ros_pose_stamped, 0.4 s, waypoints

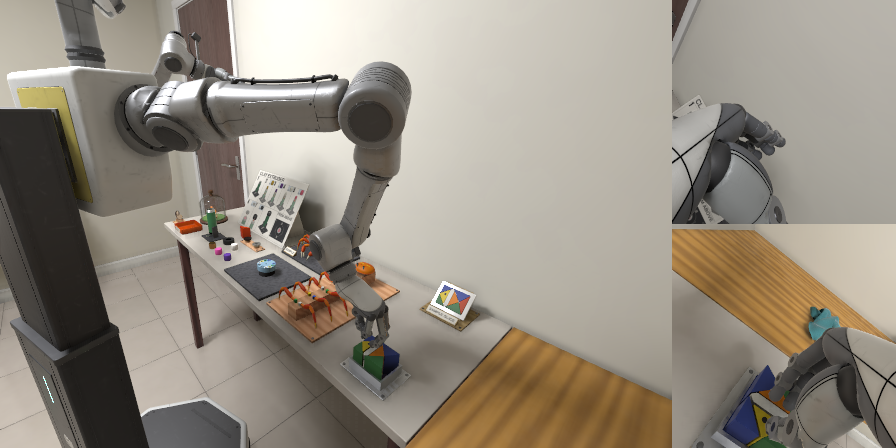R 235 -601 77, 1 -5 -100, -25 -97 4, 14, tips 16 36 134, 26 66 135, 7 66 135, -12 46 61. L 573 69 633, 46 -84 -29, -79 -53 31, 104, tips 9 10 133, 25 -112 135, 6 -113 135, -11 -113 131. Base. Camera -318 -827 570, 81 47 -35, 51 -86 2
right_pose: {position: {x: 0.2350, y: -0.6009, z: 0.0773}, orientation: {x: 0.992, y: -0.127, z: 0.009, w: 0.022}}
right_gripper: {position: 0.0143}
right_thumb: {thumb_x: 0.0161, thumb_y: 0.0358, thumb_z: 0.1339}
right_index: {index_x: 0.0262, index_y: 0.0662, index_z: 0.1354}
right_middle: {middle_x: 0.0068, middle_y: 0.0664, middle_z: 0.1353}
right_ring: {ring_x: -0.0115, ring_y: 0.0461, ring_z: 0.0605}
left_pose: {position: {x: 0.5730, y: 0.0694, z: 0.6330}, orientation: {x: 0.748, y: -0.293, z: 0.455, w: 0.384}}
left_gripper: {position: 0.1037}
left_thumb: {thumb_x: 0.0088, thumb_y: 0.0099, thumb_z: 0.1331}
left_index: {index_x: 0.0249, index_y: -0.1125, index_z: 0.1348}
left_middle: {middle_x: 0.0065, middle_y: -0.1125, middle_z: 0.1353}
left_ring: {ring_x: -0.0114, ring_y: -0.1131, ring_z: 0.1313}
base: {forward: 0.0000, left: 0.0000, turn_left: 0.000}

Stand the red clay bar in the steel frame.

right_pose: {position: {x: 0.3065, y: -0.4592, z: 0.0934}, orientation: {x: 0.999, y: 0.040, z: 0.011, w: 0.017}}
right_gripper: {position: 0.0276}
right_thumb: {thumb_x: 0.0151, thumb_y: 0.0286, thumb_z: 0.1343}
right_index: {index_x: 0.0252, index_y: 0.0725, index_z: 0.1354}
right_middle: {middle_x: 0.0068, middle_y: 0.0730, middle_z: 0.1353}
right_ring: {ring_x: -0.0107, ring_y: 0.0431, ring_z: 0.0710}
left_pose: {position: {x: 0.5732, y: 0.0700, z: 0.6328}, orientation: {x: 0.747, y: -0.293, z: 0.455, w: 0.385}}
base: {forward: -0.0002, left: -0.0001, turn_left: 0.000}
